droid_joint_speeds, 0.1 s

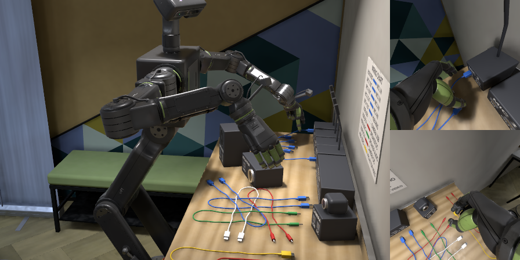R joints 93 96 -82 126 -108 71 -82, 417 -392 290, 29 46 -84, 60 -77 -22, 19, tips 15 30 125, 21 64 125, 4 64 125, -12 65 122, -27 67 109. L joints 67 66 -90 92 -144 75 -49, 509 494 77, 30 0 -96, -10 -99 -3, 77, tips 15 0 125, 24 -92 126, 7 -93 125, -10 -40 66, -21 -39 60. Torso joints 461. Base. Camera 443 -1562 794, -20 92 -35, 98 21 0

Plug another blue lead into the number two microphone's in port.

[0.00, 0.00, 0.00, 0.00, 0.00, 0.00, 0.00, 0.79, 0.000, 0.000, 0.000, 0.000, 0.000, 0.000, 0.000, 0.000, 0.000, 0.000, 0.000, 0.000, 0.000, 0.000, 0.000, 0.01, -0.06, -0.04, 0.62, -0.01, 0.52, 0.02, 0.39, 0.000, -0.040, -0.002, 0.001, 0.037, 0.003, 0.000, 0.029, 0.000, 0.000, 0.000, 0.000, 0.000, 0.000, 0.000, 0.000, 0.000, 0.000, 0.00]
